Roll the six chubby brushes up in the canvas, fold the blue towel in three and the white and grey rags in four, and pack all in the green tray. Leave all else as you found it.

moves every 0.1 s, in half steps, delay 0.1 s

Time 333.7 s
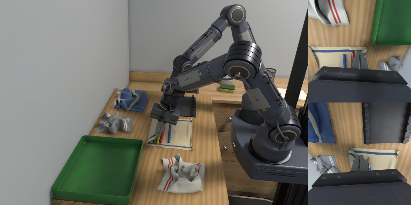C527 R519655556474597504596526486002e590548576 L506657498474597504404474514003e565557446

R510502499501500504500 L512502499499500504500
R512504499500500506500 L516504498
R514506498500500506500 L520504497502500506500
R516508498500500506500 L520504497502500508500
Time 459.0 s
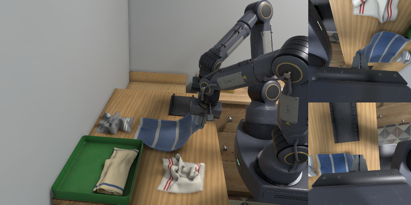C527 R556639542495595531599509486003e613542561 L549639490496594535401491514003e586545412

R514462507 L514462505
R522468504501500498500 L521470502499500498500
R530474502501500496500 L530474502499500496500
R538484502 L537484500499500496500
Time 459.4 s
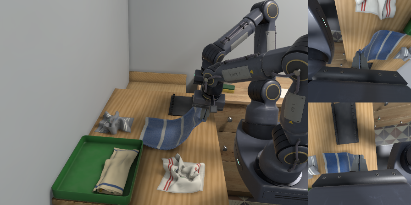C527 R559632543496595531599509486003e620541563 L551632491497594535401491514003e591544411

R540494502501500496500 L541494499499500496500
R539508500500500494500 L539506500498500494500
R533518499500502492500 L533518499498500492500
R525530499498502492500 L524530498500500492500
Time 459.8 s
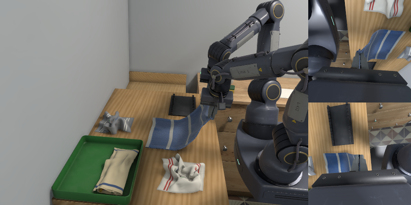C527 R566631543499595531599506486003e626542564 L559630491499594534401494514003e596543410

R516536500498500492500 L518536497500500492500
R514538498499500490500 L514538496500500492500
R512536499500500492500 L512536497498502492500e461510502
R512534499498500492500 L512534497498502492500
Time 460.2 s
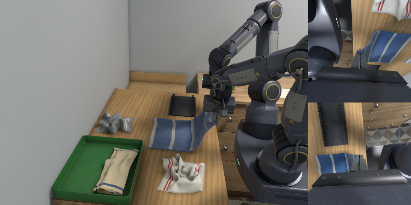C527 R570638543505595530599500485003e622541563 L563637491505594534401500514003e591544411

R510528499498500494500 L510528497498500494500
R508518500 L508518498499500496500
R506512500 L506510498
L504504499
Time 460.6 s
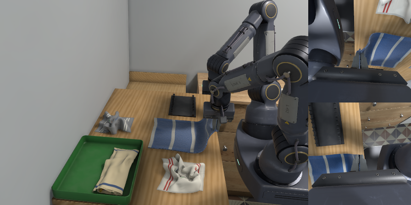C527 R572644542509595529599495485003e618541562 L564644491509594533401504515003e585545412

hold
hold
hold
R500500500499500498500 L499502498499500498500
R496504501501500496500 L498504499499500496500
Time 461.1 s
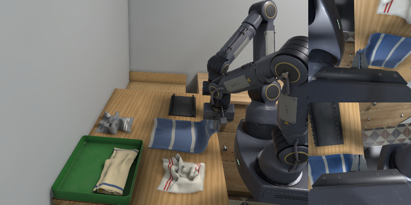C527 R572645542509595529599495485003e617541562 L564644491510594533401505515003e584546412

R492508500500500492500 L491508498498500492500
R488512501499500490500 L487512499497500490500
R484516502499500488500 L481516499499500488500
R480518501499500488500 L481516499499500488500
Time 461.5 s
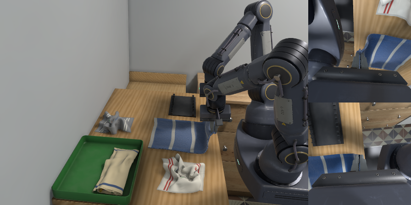C527 R569647543515595529598488486003e610542561 L562647491516593532402512515003e578548413

R478516502498500486500 L477516500498500486500
R478514502498500486500 L477514500496500486500
R478512502498500486500 L477512500496500486500
R476510502498500486500 L475510501498500486500
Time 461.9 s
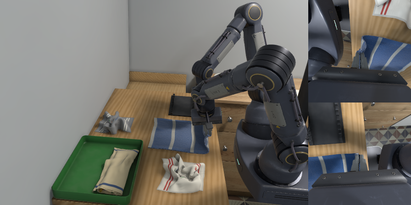C527 R564650543525593527597478486003e599545559 L556650491525592531403521514003e569552414

R474510505498500486500 L475510501498500486500
R474510505499500488500e457514487 L476508502498500486500
R476508502499498488500 L476508502496500486500
R475508501498498486500 L475508501496500486500
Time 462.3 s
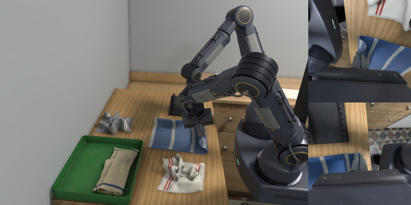C527 R558653544534591526594469486003e590548557 L551652492534589530406532514003e561558416

R476510502498500486500 L475510501498500486500
R476512504498500486500 L476512502498500486500
R478514504498500486500 L478514502498500486500
R478516504500500485500 L478516502498500486500
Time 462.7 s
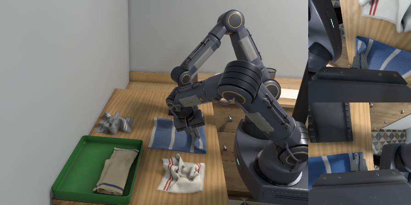C527 R553655544543587524590459487003e581553556 L545655492543586528410541513003e553564418

R480516501500500485500 L477516500498500486500
R480516501498500486500 L479516499496500486500
R480518503498500484500 L480516501496500485500
R481518505498500484500 L480518503498500484500
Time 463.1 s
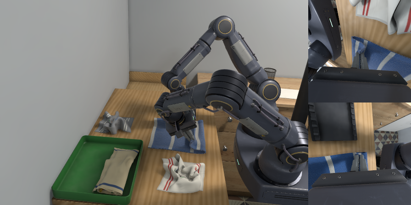C527 R549658544551583523586451487003e574557555 L541658493551582527414549512003e548569419

R480520503498500486500 L480520503498500486500
R482518503499500488500 L482518501499500488500
R485518504499498490500 L485516500497500490500
R486516504500498492500 L488516501497500490500
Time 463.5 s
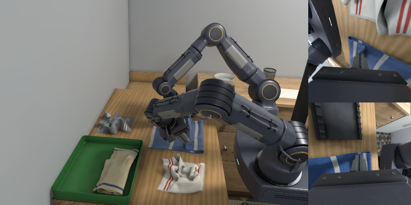C527 R544662545559578522581442488003e566565554 L537662493559577526419558512003e542577422

R492510502500500494500 L492512500
R496506501499500496500 L494506500499502496500
R500502500
hold
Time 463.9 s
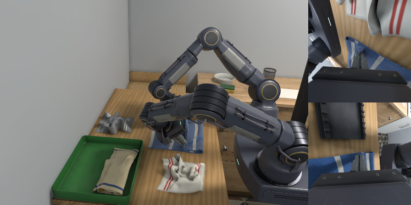C527 R542665545562575522578438489003e561569554 L535665494562574525422562511003e539581425

hold
R504498501 L504498499
R506498500 L506500500
R509498502 L508500500
L508498498500500500500
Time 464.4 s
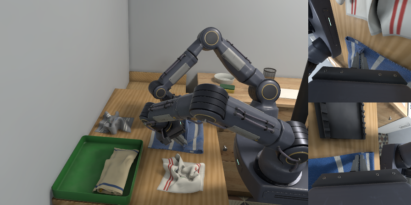C527 R543665545562575522578439489003e562569554 L535665494562574525422561511003e539581425

R506500500 L506498498
hold
hold
hold
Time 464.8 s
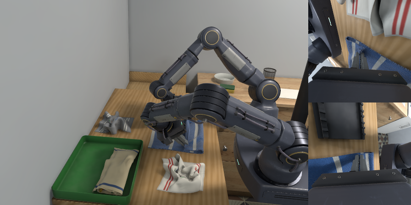C527 R544665545562575522578439489003e562569554 L536665494562574525422561511003e539581424

R502498501502500499519 L502498499500500500519
hold
R502498501500500500500
hold
R502500499
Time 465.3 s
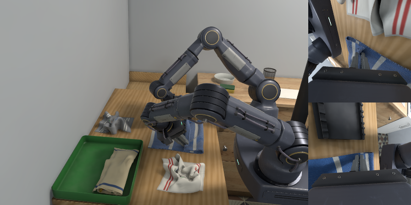C527 R544665546562575522578439489016e562569554 L536665494562574526422561511022e539581424

hold
hold
R502498499
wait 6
R502500501
hold
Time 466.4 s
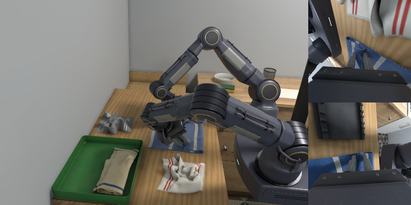C527 R544665546562575522578439489022e562569554 L536665494562574525422561511022e539581424

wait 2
R498498501501500502514 L500498500500500500514
R496498501 L496498499501500502500
R490498501501500504500 L490500501501500504500
R486500502502500506500 L484500502502500508500
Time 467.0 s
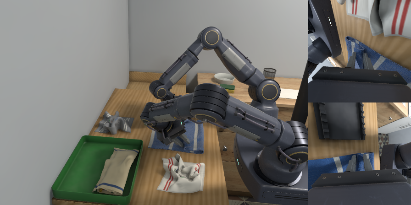C527 R543665546562576522579439489022e562569554 L535664494562574525422561511022e539581424

R480500503500500508500 L480498503501500510500
R476500504501500510500 L476498502501500510500
R472498505501500512500 L474498503501500510500
R472496505501500512500 L474498503501500512500
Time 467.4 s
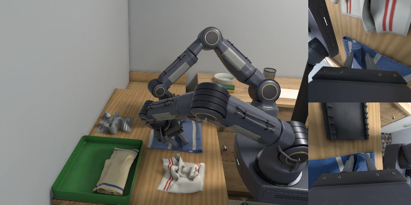C527 R539665547558579522582443488036e562569554 L531664494557578526418556512036e539580425

R472494505500500515500 L472494503500500515500
R470492504499502519500 L469492502498502517500
R468486503494504524500 L468486503494504522500
R464480504491504527500 L463480502491504529500
